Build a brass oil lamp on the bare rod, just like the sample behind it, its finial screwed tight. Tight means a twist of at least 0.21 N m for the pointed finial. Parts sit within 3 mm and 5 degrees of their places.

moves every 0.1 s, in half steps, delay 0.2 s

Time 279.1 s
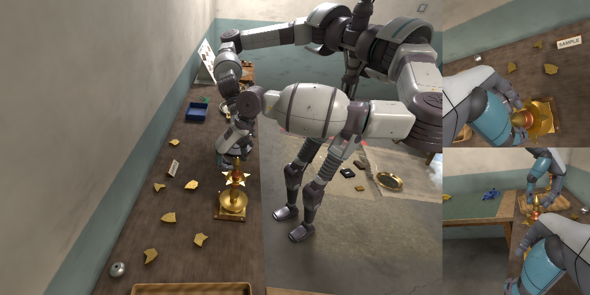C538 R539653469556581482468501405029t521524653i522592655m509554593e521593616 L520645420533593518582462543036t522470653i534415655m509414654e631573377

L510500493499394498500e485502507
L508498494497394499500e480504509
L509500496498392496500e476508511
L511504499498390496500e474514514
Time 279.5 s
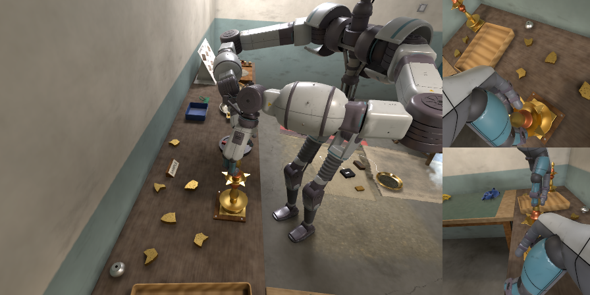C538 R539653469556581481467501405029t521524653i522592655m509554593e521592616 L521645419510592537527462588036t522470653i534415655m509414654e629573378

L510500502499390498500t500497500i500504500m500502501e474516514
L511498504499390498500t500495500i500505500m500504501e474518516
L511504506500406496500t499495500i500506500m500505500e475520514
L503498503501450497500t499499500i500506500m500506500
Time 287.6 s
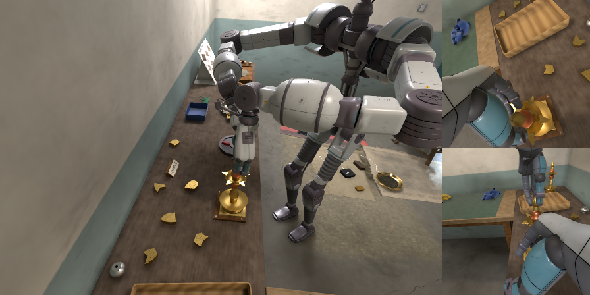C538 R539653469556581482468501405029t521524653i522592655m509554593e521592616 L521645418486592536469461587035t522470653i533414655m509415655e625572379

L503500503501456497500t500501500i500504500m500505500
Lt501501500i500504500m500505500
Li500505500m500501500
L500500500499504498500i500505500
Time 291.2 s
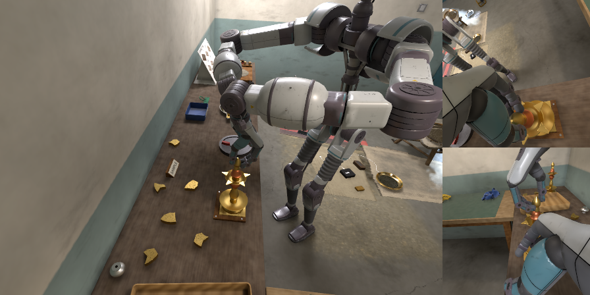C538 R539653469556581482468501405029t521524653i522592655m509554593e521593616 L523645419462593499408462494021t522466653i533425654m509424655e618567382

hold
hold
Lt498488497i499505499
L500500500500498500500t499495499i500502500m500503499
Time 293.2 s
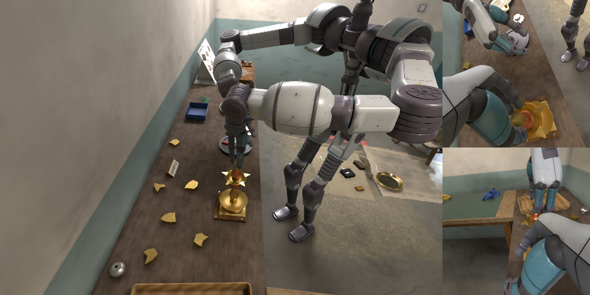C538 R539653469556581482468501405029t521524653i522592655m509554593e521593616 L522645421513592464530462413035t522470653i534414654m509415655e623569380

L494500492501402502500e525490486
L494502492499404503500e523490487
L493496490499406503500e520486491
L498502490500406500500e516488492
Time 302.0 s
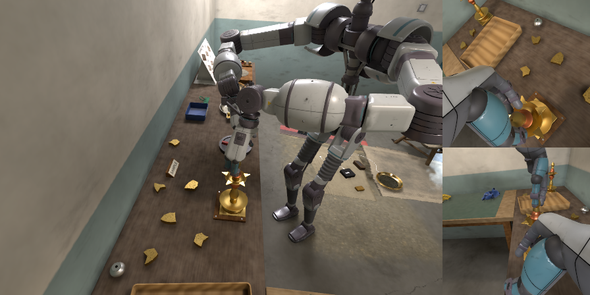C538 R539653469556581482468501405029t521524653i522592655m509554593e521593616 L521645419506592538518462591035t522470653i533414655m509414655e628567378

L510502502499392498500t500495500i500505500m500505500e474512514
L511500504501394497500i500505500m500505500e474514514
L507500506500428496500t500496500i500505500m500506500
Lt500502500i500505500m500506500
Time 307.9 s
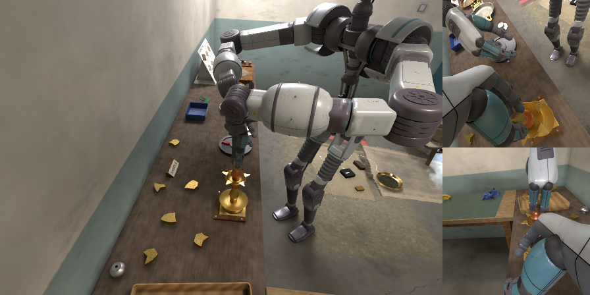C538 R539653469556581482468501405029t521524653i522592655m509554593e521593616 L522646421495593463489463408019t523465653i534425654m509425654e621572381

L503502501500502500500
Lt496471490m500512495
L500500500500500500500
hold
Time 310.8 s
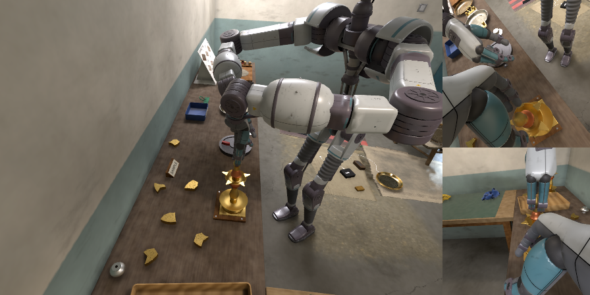C538 R539653469556581482468501405029t521524653i522592655m509554593e521593616 L522637419495593463486463408047t522476653i533408654m509408654e621568381

L492442420e509472496
L490462416
L492480429
L495492452
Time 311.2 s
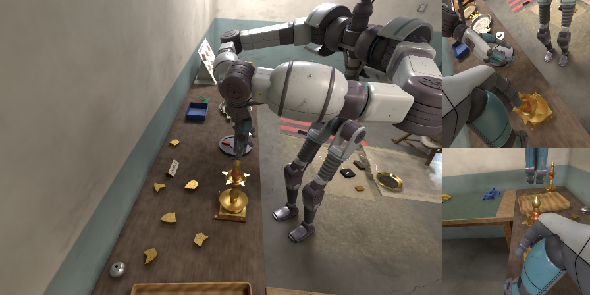C538 R539653469556581481467501405029t521524653i522592655m509554593e521592616 L520623405494593463486463408047t522476653i533408654m509408654e623562380

L498498477
L499498494
hold
hold
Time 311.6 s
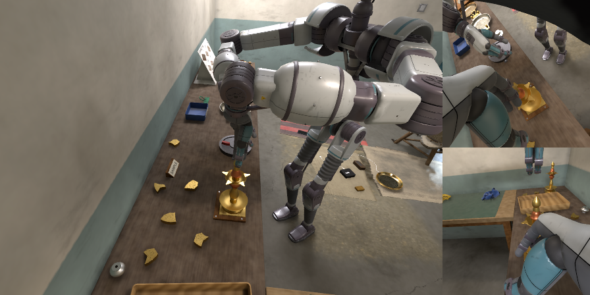C538 R539653469556581482468501405029t521524653i522592655m509554593e521592616 L519621396495593463486463408047t522476653i533408654m509408654e623562380

hold
hold
hold
hold
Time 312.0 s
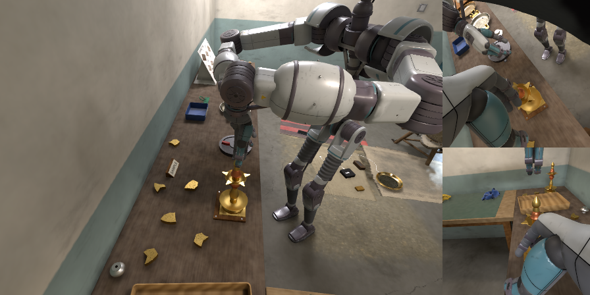C538 R539653469556581482468501405029t521524653i522592655m509554593e521593616 L519621396495593463486463408047t522476653i533408654m509408654e623562380

hold
hold
hold
hold
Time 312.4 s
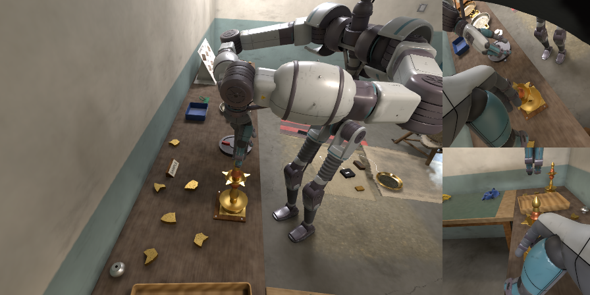C538 R539653469556581482468501405029t521524653i522592655m509554593e521592616 L519621396495593463486463408047t522476653i533408654m509408654e623562380

hold
hold
hold
hold
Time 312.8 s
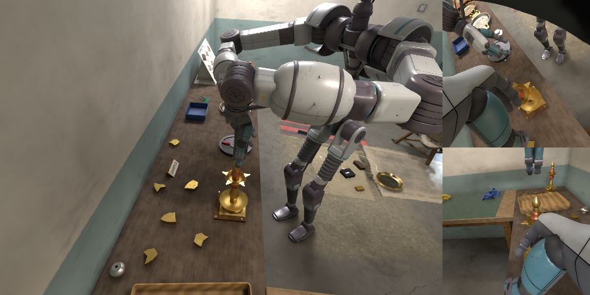C538 R539653469556581482468501405029t521524653i522592655m509554593e521593616 L519621396495593463486463408047t522476653i533408654m509408654e623562380

done
